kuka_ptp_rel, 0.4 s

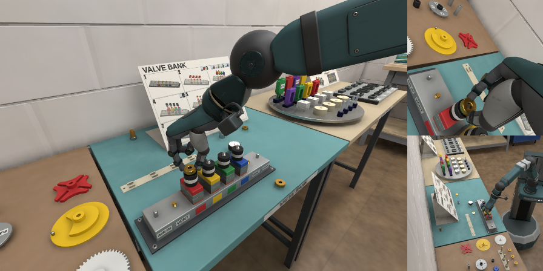R joints 38 23 85 34 0, 569 -372 118, 0 0 -100, 80 -61 0, 4, tips 5 32 123, 19 59 125, 7 43 70. Torso joints 472. Base. Camera 600 -55 360, -17 -86 -47, -98 21 -2

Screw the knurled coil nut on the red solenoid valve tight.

PTP_REL {A1 0.04, A2 0.14, A3 -0.14, A4 0.05, A5 -0.02}
GRIP(15.5)
SET_thumb({thumb_x -5.0, thumb_y -22.1, thumb_z 4.9})
SET_index({index_x -3.2, index_y 21.1, index_z 5.3})
SET_base({forward 0.0, left 0.0, turn_left -0.05})
